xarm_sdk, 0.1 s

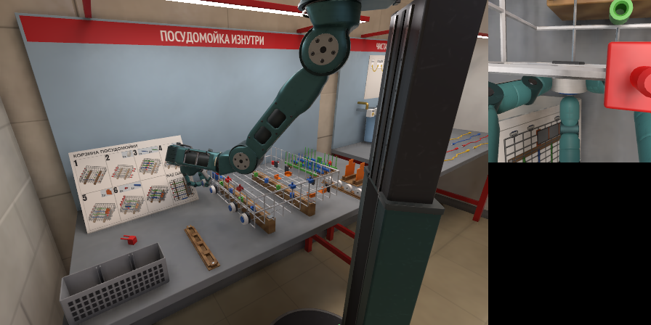R 542 -222 78, -9 -44 -89, -27 88 -40, 23, tips 0 -26 152, 22 12 152, -7 4 146. Base. Camera 111 631 505, 25 -91 -34, -97 -25 -4
arm.set_servo_cartesian([541.5, -221.7, 78.0, -156.0, -11.7, -167.7])
arm.set_gripper_position(132)
arm.move_thumb(0.0, -26.5, 152.4)
arm.move_index(21.6, 12.5, 152.2)
arm.move_middle(-6.7, 3.9, 145.9)
base.move(0.0, 0.0, 0.0)

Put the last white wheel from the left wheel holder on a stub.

arm.set_servo_cartesian([540.0, -223.4, 76.3, -153.7, -15.3, -169.3])
arm.set_gripper_position(48)
arm.move_thumb(0.0, -13.4, 147.5)
arm.move_index(5.5, 3.1, 144.1)
arm.move_middle(-6.6, 3.9, 145.9)
